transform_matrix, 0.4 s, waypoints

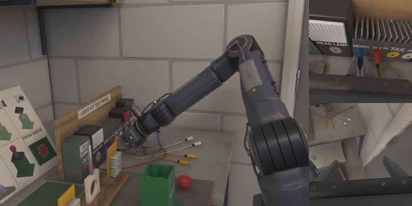R 431 -79 1165, 36 52 -78, 89 -43 13, 110. L 414 642 869, 18 77 -61, 97 -23 -1, 12. Base. Camera -634 441 1318, 96 5 -27, 5 -100 -2
right matrix: 0.269 0.893 0.360 0.431 0.739 -0.432 0.518 -0.079 0.618 0.127 -0.776 1.165; gripper: 0.110
left matrix: 0.146 0.972 0.183 0.414 0.587 -0.234 0.775 0.642 0.796 -0.005 -0.605 0.869; gripper: 0.012
base: 0.000 0.000 0.000

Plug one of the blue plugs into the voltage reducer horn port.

left matrix: 0.144 0.972 0.186 0.418 0.584 -0.236 0.777 0.658 0.799 -0.004 -0.601 0.871; gripper: 0.000
base: 0.000 0.000 0.001
